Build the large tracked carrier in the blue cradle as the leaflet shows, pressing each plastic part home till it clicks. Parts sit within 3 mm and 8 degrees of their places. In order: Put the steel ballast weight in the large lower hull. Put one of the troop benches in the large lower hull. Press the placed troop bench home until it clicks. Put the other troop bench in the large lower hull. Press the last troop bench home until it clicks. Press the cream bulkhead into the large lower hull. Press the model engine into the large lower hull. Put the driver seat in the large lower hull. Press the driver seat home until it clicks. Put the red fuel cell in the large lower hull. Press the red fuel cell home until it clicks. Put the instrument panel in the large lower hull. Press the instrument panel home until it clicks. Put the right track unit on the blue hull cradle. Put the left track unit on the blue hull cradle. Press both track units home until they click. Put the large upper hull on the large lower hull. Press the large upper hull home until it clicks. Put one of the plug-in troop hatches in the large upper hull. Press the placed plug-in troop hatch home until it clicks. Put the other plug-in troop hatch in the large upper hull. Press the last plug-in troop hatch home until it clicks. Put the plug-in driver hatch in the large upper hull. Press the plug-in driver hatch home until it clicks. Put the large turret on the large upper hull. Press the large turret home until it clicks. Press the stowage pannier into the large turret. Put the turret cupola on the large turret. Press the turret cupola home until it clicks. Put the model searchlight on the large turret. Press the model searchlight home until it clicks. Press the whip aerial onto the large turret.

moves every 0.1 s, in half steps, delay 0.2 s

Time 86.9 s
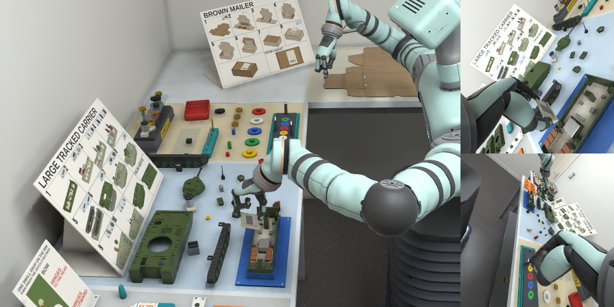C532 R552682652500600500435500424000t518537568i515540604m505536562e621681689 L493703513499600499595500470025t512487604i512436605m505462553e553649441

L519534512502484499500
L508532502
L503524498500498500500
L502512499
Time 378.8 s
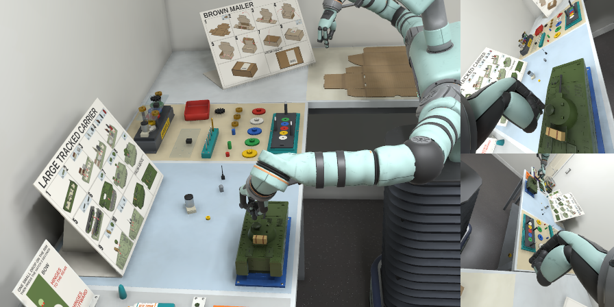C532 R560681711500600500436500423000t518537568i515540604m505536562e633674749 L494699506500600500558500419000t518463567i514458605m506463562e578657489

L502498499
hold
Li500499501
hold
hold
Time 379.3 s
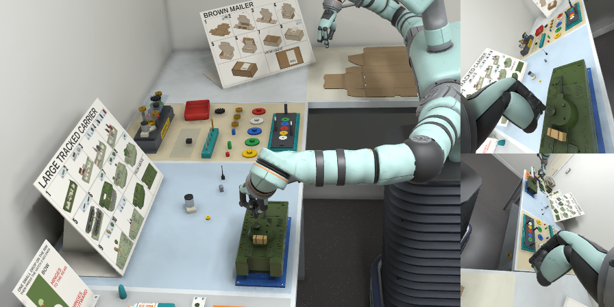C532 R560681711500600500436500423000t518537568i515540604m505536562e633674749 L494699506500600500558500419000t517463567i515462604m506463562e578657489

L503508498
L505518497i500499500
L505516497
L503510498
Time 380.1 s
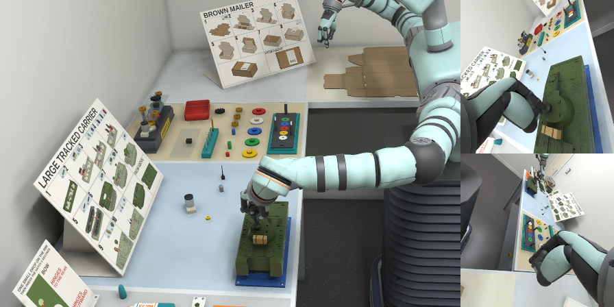C532 R560681711500600500436500423000t518537568i515540604m505536562e633674749 L495703506500600500558500419000t517463567i515461604m506463562e579658489

L501524497i499496502
L502528496i499496501
L502530496i499495502
Li499493502
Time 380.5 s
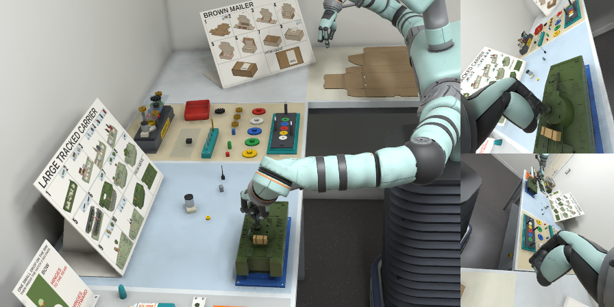C532 R561681712500600500436500423000t518537568i515540604m505536562e633674749 L495703506499600500558501419000t517463567i515464603m506463562e578659489

hold
hold
Li498490503
L502522496i498489503
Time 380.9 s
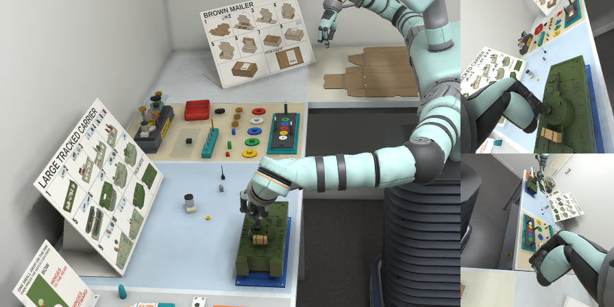C532 R561681712500600500436500423000t518537568i515540604m505536562e633674749 L494703506499600500559501419000t517464568i515465603m506463562e578659489

L502508496i498489503
L502494496i498489503
Re500496500 L503486498i498489503e503488501
L504480500
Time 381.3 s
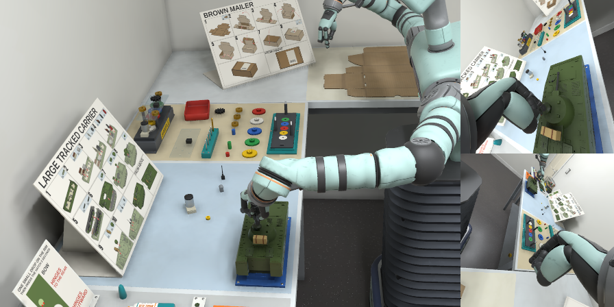C532 R561681712500600500436500423000t518537568i515540604m505536562e633674749 L495703506500600500558500419000t517464568i515463603m506463562e578659489

L505474501i500501500
L504478502i501503499
hold
L502498499i500502499
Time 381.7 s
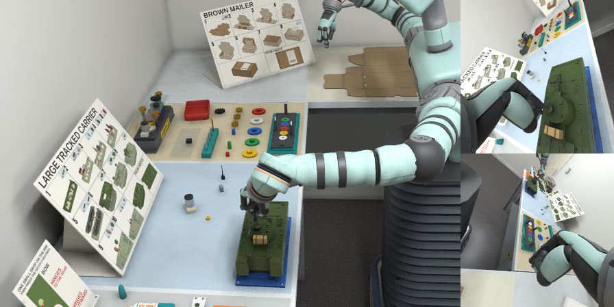C532 R560681711500600500436500423000t518537568i515540604m505536562e633673749 L495700506500600500558500419000t517463567i514456606m506463562e579657489

hold
Li500501500
Li500502500
Li500501500
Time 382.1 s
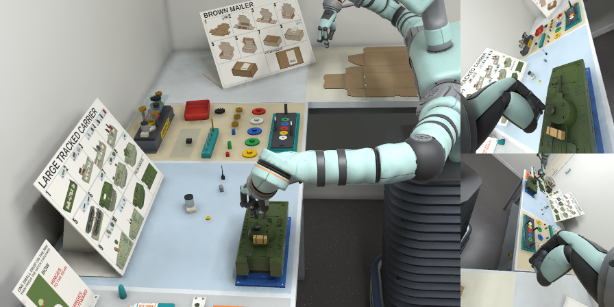C532 R560681711500600500436500423000t518537568i515540604m505536562e633673749 L495699506500600500558500419000t517463567i514460604m506463562e579656489

Li500499500
hold
Li500499500
hold
Lt500500501i499497501
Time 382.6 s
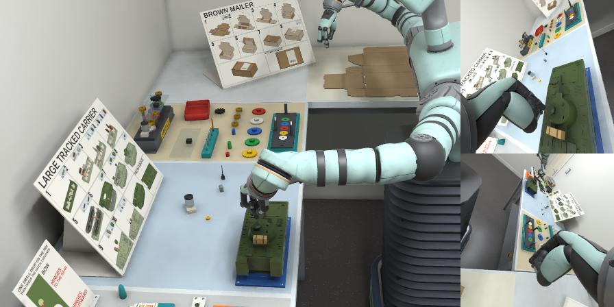C532 R560681711500600500436500423000t518537568i515540604m505536562e633673749 L495699506500600500558500419000t517463567i515462604m506463562e579656489

Lt500500511i498487503
Lt498512530i498470504
Lt496535535i497458500
Lt496545524i500460497
hold
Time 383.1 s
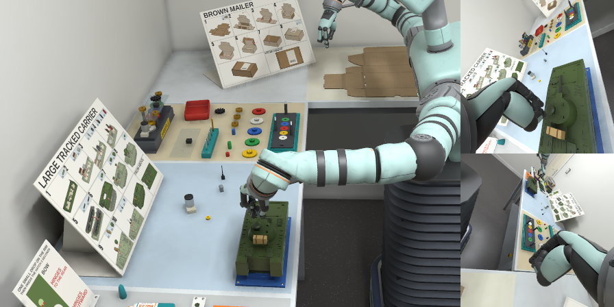C532 R560681711500600500436500423000t518537568i515540604m505536562e633673749 L495699506500600500558500419000t516467587i513445608m506463562e579656489

Lt499519500
Lt500508499
hold
hold
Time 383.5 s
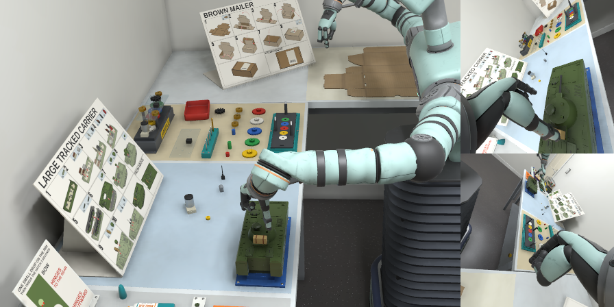C532 R560681711500600500436500423000t518537568i515540604m505536562e633673749 L495699506500600500558500419055t513507604i513415605m506463562e579656489

L497496514500502500500t500496501i500505500
L492496530500504500500t499490501i499511500
L486496550500508500500t499488501i499511500
L480496565501512502500t500488500i500507499
L477496579501514502500t500489500i500507499
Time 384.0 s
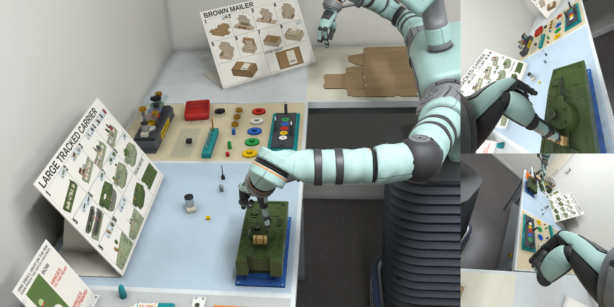C532 R560681711500600500436500423000t518537568i515540604m505536562e633673749 L494699509500600500557500418052t513506604i513420606m506463562e577657489

L473496588500514500500t500489500i500511500
L471496592500514500500t500489500i500512500
L472496594501514502500t500491500i500510500
L472496594501516502500t500491500e443512545
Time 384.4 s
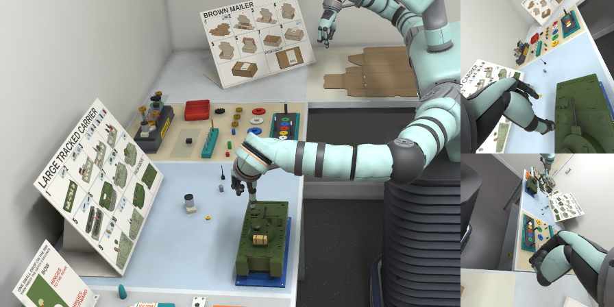C532 R560681711500600500436500423000t518537568i515540604m505536562e633673749 L488699525500600500549500413031t513492605i513432605m506463562e569661494

L471496592500516500500t500496499i501507499
L471496592500514500500t502479494i504524492m500500498
L472496591501514502500t500498500i499500500m499500500
L472498591501516502500t501485496i501511496m500500499
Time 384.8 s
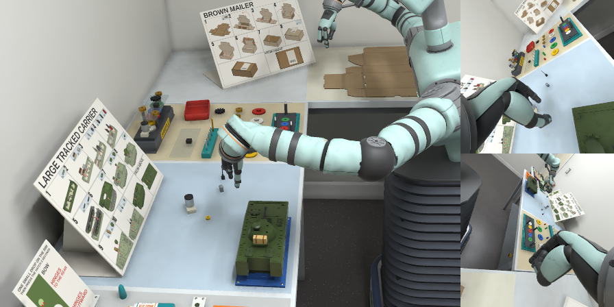C532 R560681711500600500436500423000t518537568i515540604m505536562e633673749 L481698546501600500538500407016t513481605i513442605m506463562e557664503

L472500591501516502500t499508502i497487503m500500501
L474514585499514503500
L477530579499512503500
L483550554500508500500
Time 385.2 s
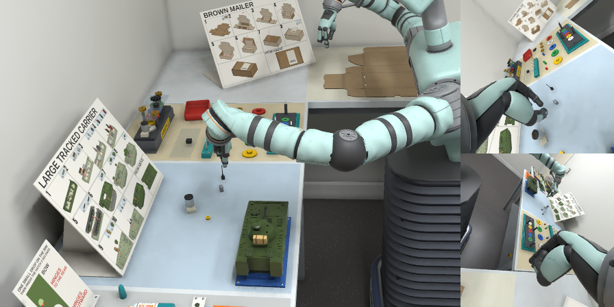C532 R560681711500600500436500423000t518537568i515540604m505536562e633673749 L475699564501600500528500404000t514470602i514453603m505463561e545666518

L493566527500504500500
L499564510501502502500e497530514
L503552501
L502538496
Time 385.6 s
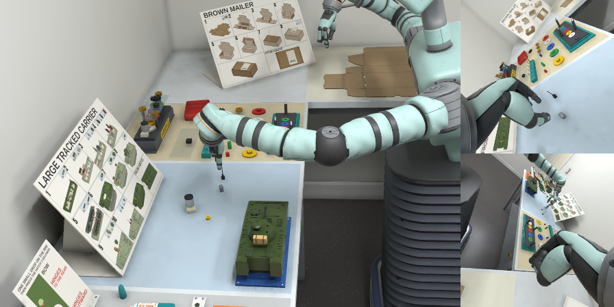C532 R560681712500600500436500423000t518537568i515540604m505536562e633674749 L470708579501600500520499402014t513479604i513442605m505463562e540672529

L502526496
L503514498
L502506499
hold
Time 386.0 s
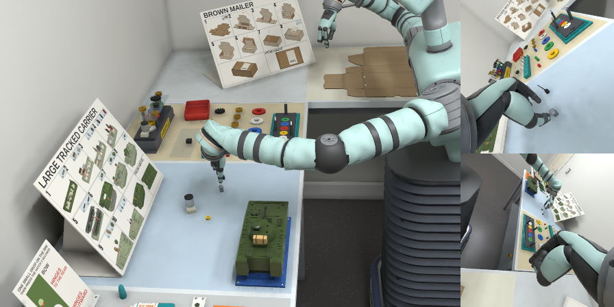C532 R560681711500600500436500423000t518537568i515540604m505536562e633674749 L470719579500600500520500402014t513480604i513442605m505463562e540676530

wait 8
L503496498
hold
L503498498
hold
hold
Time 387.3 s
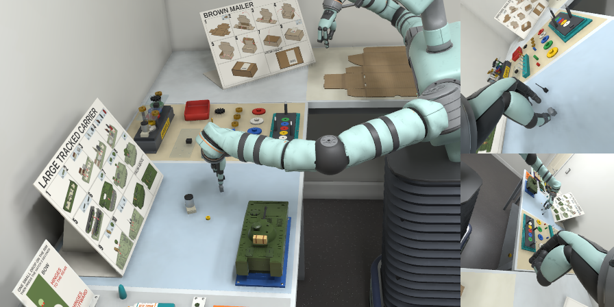C532 R560681711500600500436500423000t518537568i515540604m505536562e633674749 L470721579500600500520500402014t513480604i513442605m505463562e540677530

L505504497
L505512497500498500500
L505518497
L505518497
L503514498
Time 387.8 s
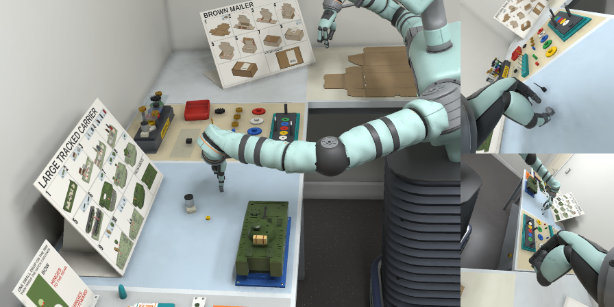C532 R560681711500600500436500423000t518537568i515540604m505536562e633674749 L470722579500600500520500402014t513480604i513442605m505463562e540678529

L502510499
L502506499
L503504498
hold
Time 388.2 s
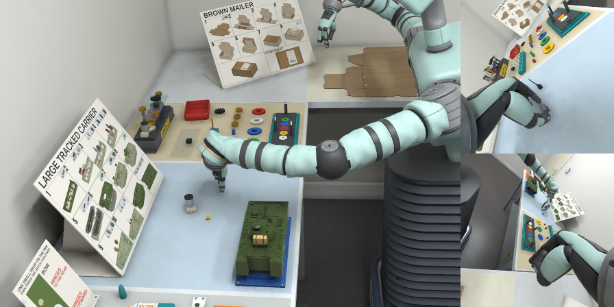C532 R560681711500600500436500423000t518537568i515540604m505536562e633674749 L471726579500600500521500402014t513480604i513442605m505463562e541680529

hold
Lt500497500i500502500
Lt500495500i500504500
hold
Lt500496500i500504500
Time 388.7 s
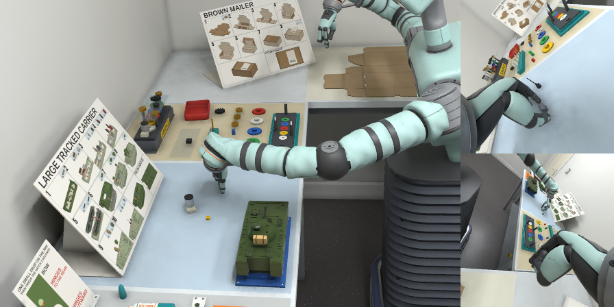C532 R560681711500600500436500423000t518537568i515540604m505536562e633674749 L471727579500600500521500402014t513479604i513442605m505463562e541680529

Lt500496500i500504500
Li500504500
Lt500496500i501504500
Lt500496500i501504500
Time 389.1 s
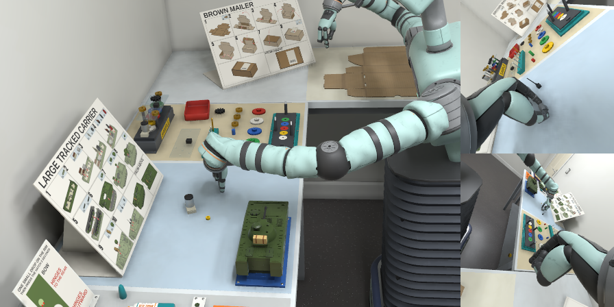C532 R560681711500600500436500423000t518537568i515540604m505536562e633674749 L471727579500600500521500402006t513474604i513447605m505463562e541680529

Lt500498500i500503500
Lt500497499i500504499
Lt501495498i501506498m500500497
hold
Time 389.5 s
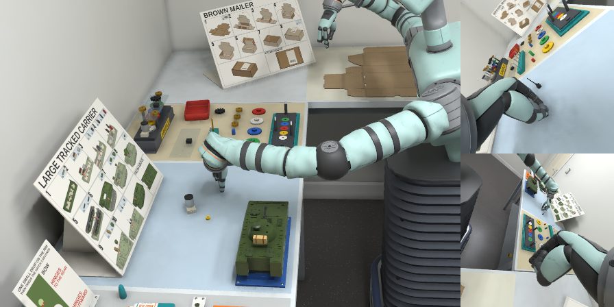C532 R560681711500600500436500423000t518537568i515540604m505536562e633674749 L471727579500600500521500402002t513471605i513449606m505463562e541680529

Lt501493498i501507498
Lm500500497
hold
Li501506498m500500497
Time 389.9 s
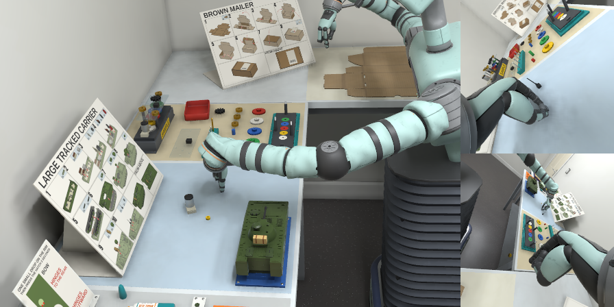C532 R560681711500600500436500423000t518537568i515540604m505536562e633674749 L471727579500600500521500402002t513471604i514451605m505463560e541680529

hold
hold
hold
L503484501
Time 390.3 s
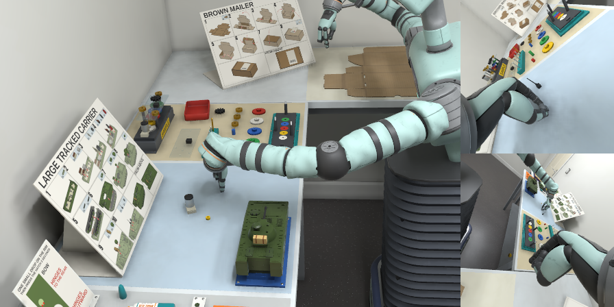C532 R560681711500600500436500423000t518537568i515540604m505536562e633674749 L471727579500600500521500402002t513471604i513451605m506463557e541680529

L503468501
L503450498
L503436498
L502422499
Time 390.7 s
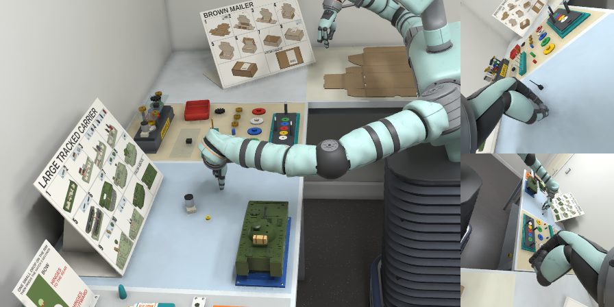C532 R560681711500600500436500423000t518537568i515540604m505536562e633674749 L471724579500600500521500402002t513471604i513451605m506463556e541679529

L502416499
L503422498
L503434498e498464508
L503450498e496470509
